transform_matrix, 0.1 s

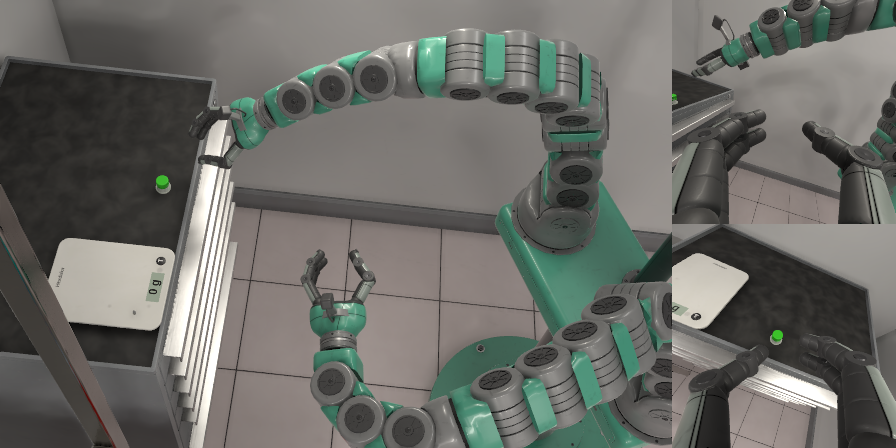R 754 -445 138, 74 -23 -63, -7 -96 27, 34, tips 0 -26 145, 12 25 147, -12 25 147. L 600 -125 165, -33 -94 -4, -92 31 26, 40, tips 0 29 145, 12 -28 146, -12 -28 146. Camera 913 500 1419, -23 -47 -85, -94 33 7
right matrix: 0.669 -0.071 0.740 0.754 0.158 -0.959 -0.235 -0.445 0.726 0.274 -0.631 0.138; gripper: 0.034; thumb: 0.000 -0.026 0.145; index: 0.012 0.025 0.147; middle: -0.012 0.025 0.147
left matrix: 0.233 -0.916 -0.328 0.600 -0.117 0.308 -0.944 -0.125 0.965 0.259 -0.035 0.165; gripper: 0.040; thumb: 0.000 0.029 0.145; index: 0.012 -0.028 0.146; middle: -0.012 -0.028 0.146

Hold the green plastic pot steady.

right matrix: 0.651 -0.104 0.752 0.790 0.122 -0.963 -0.238 -0.451 0.749 0.247 -0.615 0.099; gripper: 0.035; thumb: 0.000 -0.027 0.145; index: 0.012 0.026 0.146; middle: -0.012 0.026 0.146
left matrix: 0.160 -0.933 -0.323 0.618 0.083 0.339 -0.937 -0.137 0.984 0.123 0.132 0.157
